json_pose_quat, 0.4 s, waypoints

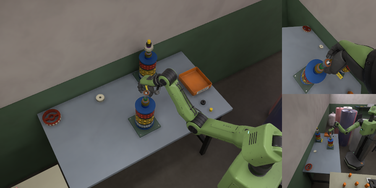R 680 -133 322, 1 2 -100, 100 4 1, 35, tips 14 20 125, 24 71 126, 7 71 126, -10 43 56. Base. Camera 123 600 1590, 37 -45 -81, -76 -65 2
{"arm": {"position": [0.680, -0.133, 0.322], "rotation": [0.001, -0.694, -0.720, -0.011], "gripper": 0.035, "thumb": [0.014, 0.020, 0.125], "index": [0.024, 0.071, 0.126], "middle": [0.007, 0.071, 0.126], "ring": [-0.010, 0.043, 0.056]}, "base": [0.000, 0.000, 0.000]}

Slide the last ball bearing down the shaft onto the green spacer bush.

{"arm": {"position": [0.680, -0.133, 0.328], "rotation": [-0.001, -0.691, -0.723, -0.006], "gripper": 0.037, "thumb": [0.015, 0.020, 0.125], "index": [0.024, 0.072, 0.126], "middle": [0.007, 0.073, 0.126], "ring": [-0.010, 0.040, 0.063]}}
